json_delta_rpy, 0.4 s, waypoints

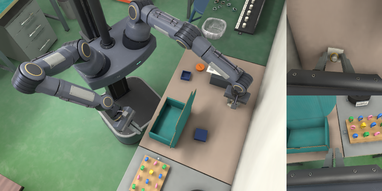R 499 -189 109, 61 28 -74, 41 -91 0, 6. L 666 296 19, -3 8 -100, -93 -37 0, 36. Base. Camera 921 -351 1179, -45 24 -86, 62 78 -10

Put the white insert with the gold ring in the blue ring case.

{"right": {"grip": 0.07}, "left": {"position": {"x": -1.0, "y": 0.8, "z": 8.5}, "rotation": {"roll": -24.8, "pitch": -10.1, "yaw": 6.2}}, "base": {"forward": 0.0, "left": 0.1, "turn_left": 0.0}}
